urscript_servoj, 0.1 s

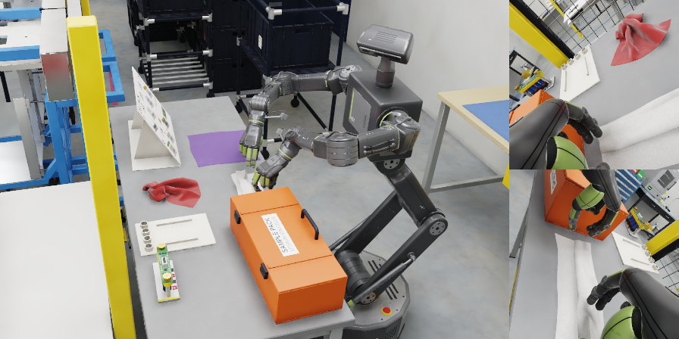R joints 64 45 -67 108 74 -58 -2, 475 -87 78, 4 4 -100, 50 86 6, 42, tips 15 18 124, 23 75 125, 7 76 125, -10 40 66, -21 39 60. L joints 102 29 -115 117 51 -79 108, 480 100 82, 5 3 -100, -98 -19 -5, 32, tips 15 -25 124, 24 -71 125, 6 -71 125, -10 -40 66, -22 -39 59. Torso joints 418. Base. Camera 965 1687 1257, -22 -80 -55, -97 25 3
servoj([1.1144, 0.7858, -1.1746, 1.8901, 1.2943, -1.0192, -0.0357]) # right
rq_move(143) # right
set_thumb([0.015, 0.018, 0.124]) # right
set_index([0.023, 0.075, 0.125]) # right
set_middle([0.007, 0.076, 0.125]) # right
set_ring([-0.010, 0.040, 0.066]) # right
set_little([-0.021, 0.039, 0.060]) # right
servoj([1.7861, 0.5140, -2.0004, 2.0469, 0.8849, -1.3729, 1.8790]) # left
rq_move(171) # left
set_thumb([0.015, -0.025, 0.124]) # left
set_index([0.024, -0.071, 0.125]) # left
set_middle([0.006, -0.071, 0.125]) # left
set_ring([-0.010, -0.040, 0.066]) # left
set_little([-0.022, -0.039, 0.059]) # left
set_torso([0.418])
set_base([0.000, 0.000, 0.0000])

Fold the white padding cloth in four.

servoj([1.1214, 0.7674, -1.1852, 1.8314, 1.4055, -1.0234, -0.2205]) # right
rq_move(141) # right
set_index([0.023, 0.076, 0.125]) # right
set_ring([-0.010, 0.040, 0.065]) # right
set_little([-0.022, 0.039, 0.059]) # right
servoj([1.7687, 0.5099, -2.0023, 2.0461, 0.8709, -1.3829, 1.9157]) # left
rq_move(175) # left
set_thumb([0.015, -0.024, 0.125]) # left
set_index([0.024, -0.070, 0.125]) # left
set_middle([0.006, -0.070, 0.126]) # left
set_ring([-0.010, -0.040, 0.067]) # left
set_little([-0.021, -0.039, 0.059]) # left
set_base([0.000, 0.000, -0.0001])
